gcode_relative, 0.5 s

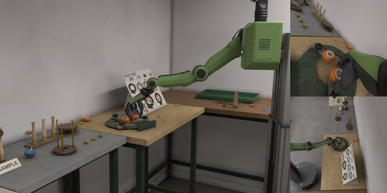R 719 -119 47, 0 0 -100, 100 8 0, 47, tips 14 14 124, 24 75 125, 6 76 125, -10 43 56. Base. Camera 465 1858 537, 9 -98 -18, -100 -10 1

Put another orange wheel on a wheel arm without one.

G91 G1 X0.3 Y0.0 Z-7.4 A0.0 B0.0 C0.0 S32.4
M100 (thumb) -0.4 -11.7 3.1
M100 (index) 0.7 6.3 1.4
M100 (middle) 0.1 6.2 1.8
